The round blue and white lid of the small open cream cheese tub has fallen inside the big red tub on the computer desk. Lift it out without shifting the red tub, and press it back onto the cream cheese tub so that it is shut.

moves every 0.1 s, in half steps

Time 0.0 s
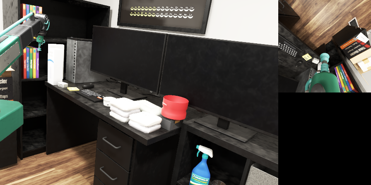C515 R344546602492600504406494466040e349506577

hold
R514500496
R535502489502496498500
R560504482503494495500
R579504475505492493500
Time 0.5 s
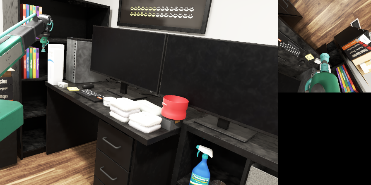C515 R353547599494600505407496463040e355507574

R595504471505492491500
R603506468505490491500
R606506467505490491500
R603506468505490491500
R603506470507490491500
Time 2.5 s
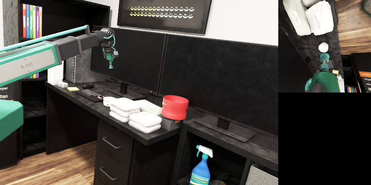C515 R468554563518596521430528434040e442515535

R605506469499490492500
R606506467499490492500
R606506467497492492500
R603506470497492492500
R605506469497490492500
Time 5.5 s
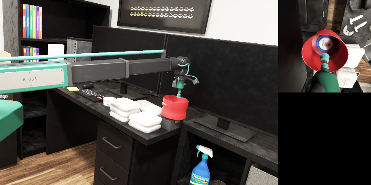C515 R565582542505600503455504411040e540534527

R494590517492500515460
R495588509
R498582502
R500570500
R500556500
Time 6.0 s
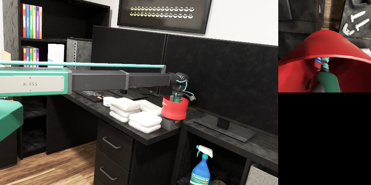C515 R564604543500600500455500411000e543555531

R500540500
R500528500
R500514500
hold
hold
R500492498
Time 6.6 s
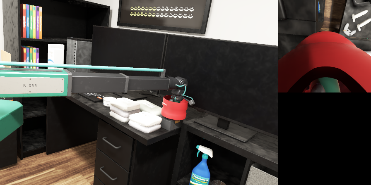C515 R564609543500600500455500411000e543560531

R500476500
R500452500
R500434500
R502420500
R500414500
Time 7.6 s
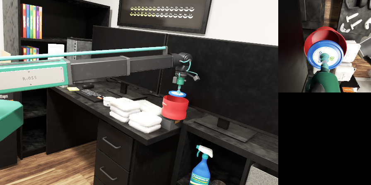C515 R564574543500600500455500411000e543529531

R500492500
hold
hold
R481498509504500497500
R458496520507500493500
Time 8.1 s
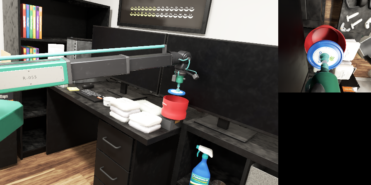C515 R562573545502600502455503411000e541528531

R433492529510500486500
R418492536514500482500
R407492543516500482500
R403492546516500484500
R404494548514500486500
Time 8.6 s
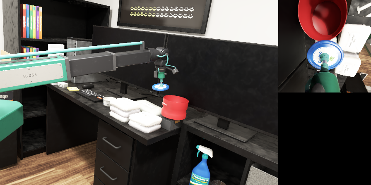C515 R538570556517597514457521412000e513527534

R404496550512500486500
R404496552511500490500
R406498551509498495500
R407502555508498497500
R409504557506500501500
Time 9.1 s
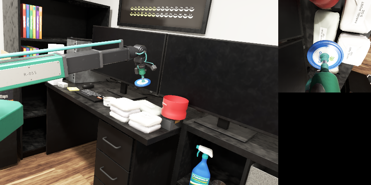C515 R512570571524594523459531414000e485529542

R409508559503500504500
R412512561499498506500
R414518562495498509500
R414522564491500511500
R416526566488500514500
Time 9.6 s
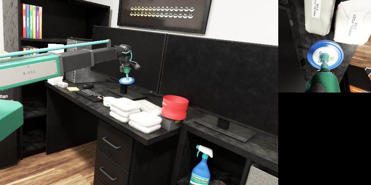C515 R488574588517597519457525413000e466531558

R423532567484500516500
R425536571480500517500
R429540568480500517500
R439546555484500516500
R453550543486500514500
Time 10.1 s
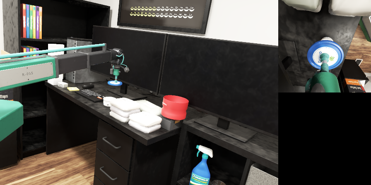C515 R469586606502600503455503411000e456539581

R475540524
R489530510498500502500
R496518501
R500508500
hold
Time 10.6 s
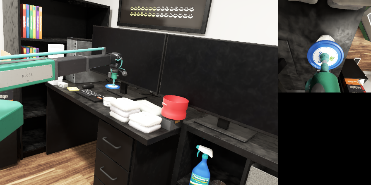C515 R467592608500600500455500411000e454545586

hold
hold
R496518503498500500500
R491536505
R489552506
R488560504
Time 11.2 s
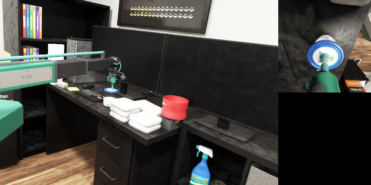C515 R465600609500600499455499411000e453551587

R490560503
R494556503
R498546502
R498536500
R498528500
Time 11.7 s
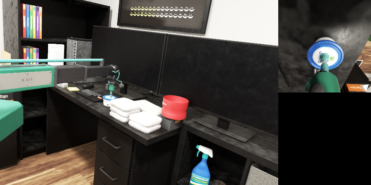C515 R464614609500600500455499411000e452564588

R500522500
R502524500
R502530500
R502534500
R500530500
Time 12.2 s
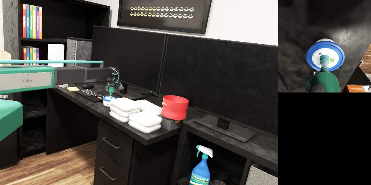C515 R464617609500600500455500411000e452567588

R500526500
hold
hold
R500512500
R500504500
R500496500
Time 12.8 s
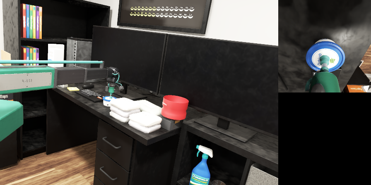C515 R464617609500600500455500411000e452568588

R500490500
R500488500
hold
hold
R500496500
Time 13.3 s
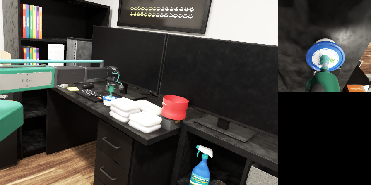C515 R464616609500600500455499411000e451566588

hold
hold
hold
R500508500
R500514500500500500530
R500510500
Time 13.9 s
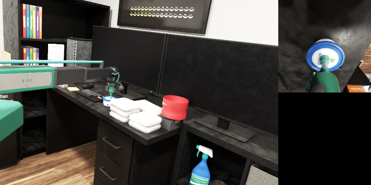C515 R464617609500600500455500411000e452567588

R500506500
hold
hold
hold
R500504500
R500498500
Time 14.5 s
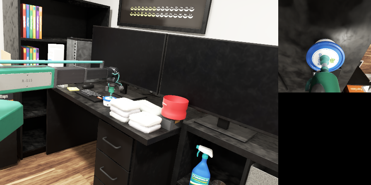C515 R464617609500600500455500411040e452567588

R500490500
R500474498
R497456494502500500500
R492434485507500495500
R484418472511500492500
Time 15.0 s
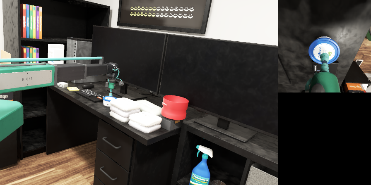C515 R463607608501600502455502411040e450558585

R474414455519500489500
R470420446524500487500
R467422440524500487500
R470430444523500489500
R476446457519500489500
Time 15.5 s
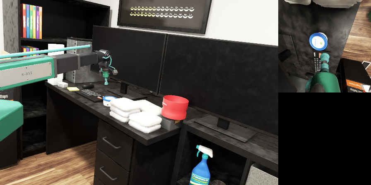C515 R455585594512597522456525413040e437541562

R484462470513500492500
R492480485
R497494496502500500500
hold
hold
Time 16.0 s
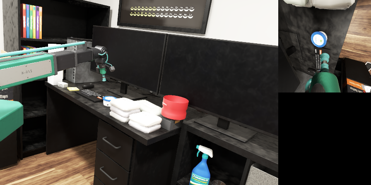C515 R453580590516595528457532415040e433537555

hold
hold
hold
hold
hold
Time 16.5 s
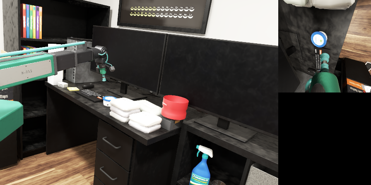C515 R453580590516595528457532415040e433537555

done
